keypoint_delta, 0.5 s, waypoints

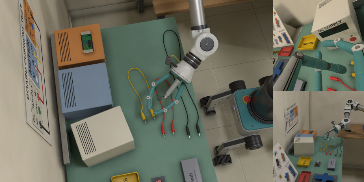R 31 1186 399, -62 38 -69, -2 87 50, 43, tips 0 53 155, 13 8 200, -13 8 200. Camera 1351, -2 93 37, 100 2 0

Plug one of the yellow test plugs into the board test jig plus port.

R431543575631559470608540477t500500500i500500500m500500500
